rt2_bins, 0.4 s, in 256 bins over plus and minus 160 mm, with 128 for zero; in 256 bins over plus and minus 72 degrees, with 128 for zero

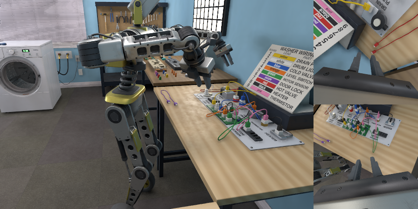R 415 -320 275, 25 52 -81, 90 -44 0, 28. L 537 436 202, 52 -10 -85, -63 63 -46, 28. Base. Camera 453 -1111 515, -25 89 -39, 96 27 0

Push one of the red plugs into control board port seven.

0 128 128 128 128 128 128 190 165 164 88 168 123 97 190 128 128 128
